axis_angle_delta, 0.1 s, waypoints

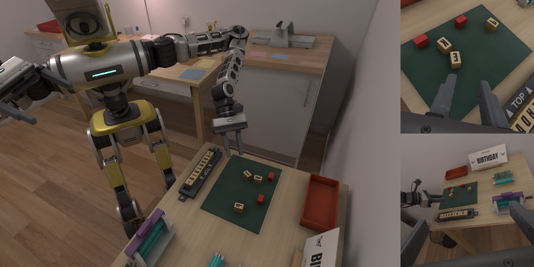R 330 -123 362, 53 71 -46, 74 -66 -15, 110. L 415 314 68, 69 -15 -71, -22 -98 0, 31. Base. Camera 885 39 605, -73 25 -64, 39 92 -8

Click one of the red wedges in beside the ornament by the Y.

right position: 0.1 -0.1 0.0
left position: 6.6 4.7 -0.2; rotation: 0.00 0.00 1.00 33.8
base: 0.0 0.0 0.0
